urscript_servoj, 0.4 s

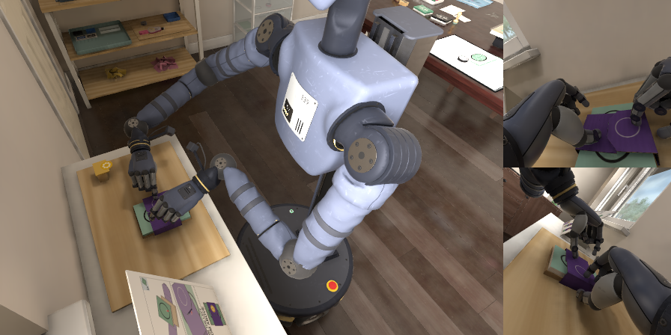R joints 34 43 -52 80 132 -59 -94, 491 -121 35, 3 59 -81, 4 81 59, 13, tips 15 27 125, 15 67 126, 7 44 74, -9 41 66, -21 39 60. L joints 21 6 -68 104 -45 -93 93, 487 -23 63, 56 -6 -83, -75 -45 -48, 30, tips 16 -14 125, 15 -74 125, 6 -43 75, -10 -40 67, -21 -39 60. Torso joints 648. Base. Camera 444 496 821, -26 -60 -76, -93 36 3
servoj([0.5961, 0.7586, -0.9073, 1.3885, 2.2971, -1.0247, -1.6470]) # right
rq_move(221) # right
set_thumb([0.015, 0.027, 0.125]) # right
set_index([0.015, 0.067, 0.126]) # right
set_middle([0.007, 0.044, 0.074]) # right
set_ring([-0.009, 0.041, 0.066]) # right
set_little([-0.021, 0.039, 0.060]) # right
servoj([0.3702, 0.1095, -1.1857, 1.8220, -0.7894, -1.6178, 1.6215]) # left
rq_move(175) # left
set_thumb([0.016, -0.014, 0.125]) # left
set_index([0.015, -0.074, 0.125]) # left
set_middle([0.006, -0.043, 0.075]) # left
set_ring([-0.010, -0.040, 0.067]) # left
set_little([-0.021, -0.039, 0.060]) # left
set_torso([0.648])
set_base([0.000, 0.000, 0.0000])

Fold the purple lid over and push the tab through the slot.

servoj([0.5967, 0.7579, -0.9077, 1.3873, 2.2964, -1.0248, -1.6474]) # right
rq_move(222) # right
set_index([0.015, 0.066, 0.125]) # right
set_ring([-0.010, 0.041, 0.066]) # right
set_little([-0.021, 0.040, 0.059]) # right
servoj([0.3761, 0.1101, -1.1759, 1.8519, -0.7853, -1.6342, 1.5936]) # left
rq_move(186) # left
set_thumb([0.015, -0.018, 0.124]) # left
set_index([0.015, -0.075, 0.125]) # left
set_ring([-0.010, -0.040, 0.066]) # left
set_base([0.000, 0.000, 0.0002])
